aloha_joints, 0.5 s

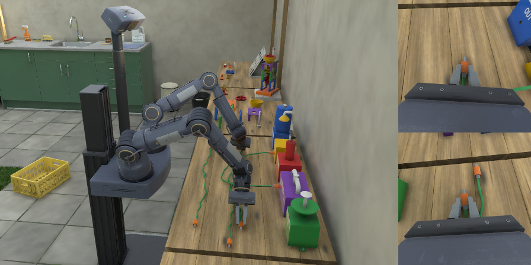R joints -1 63 -1 82 107 -67 142, 544 -311 35, 1 -68 -74, -100 -2 0, 16. L joints 8 57 -1 89 93 -58 137, 541 387 35, 12 66 -74, 98 -19 -1, 16. Torso joints 528. Base. Camera 516 -1505 944, -11 91 -40, 99 12 0
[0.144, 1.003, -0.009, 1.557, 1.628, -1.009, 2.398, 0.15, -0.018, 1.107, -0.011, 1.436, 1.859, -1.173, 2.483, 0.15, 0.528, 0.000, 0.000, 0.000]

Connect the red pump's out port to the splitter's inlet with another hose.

[0.017, 0.919, 0.031, 1.694, 1.492, -0.962, 2.331, 0.00, -0.120, 1.003, 0.020, 1.586, 1.696, -1.076, 2.358, 0.00, 0.527, 0.000, 0.000, 0.000]
